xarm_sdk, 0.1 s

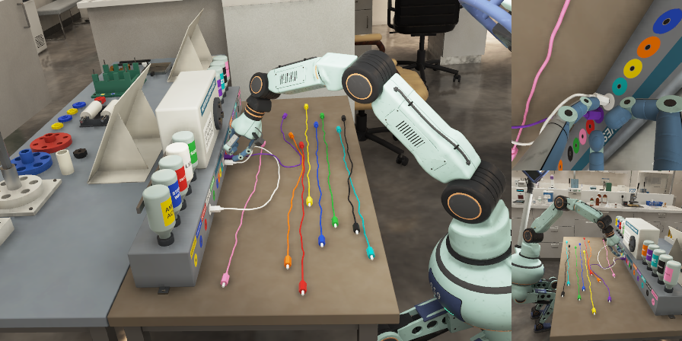R 469 -507 64, 44 -16 -88, 83 -31 47, 12, tips 0 -4 148, 16 10 108, -16 9 109. Base. Camera 725 904 767, -20 -86 -47, -96 27 -9
arm.set_servo_cartesian([468.6, -506.9, 64.1, 152.1, 0.0, 69.8])
arm.set_gripper_position(70)
arm.move_thumb(0.0, -3.9, 148.4)
arm.move_index(16.2, 9.6, 108.4)
arm.move_middle(-16.4, 9.2, 108.5)
base.move(0.0, 0.0, 0.0)

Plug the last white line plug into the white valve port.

arm.set_servo_cartesian([475.2, -509.6, 67.1, 151.9, 0.0, 69.8])
arm.set_gripper_position(58)
arm.move_thumb(0.0, 0.5, 146.4)
arm.move_index(15.9, 8.9, 108.5)
arm.move_middle(-16.5, 9.7, 108.7)
base.move(0.0, -0.2, 0.0)
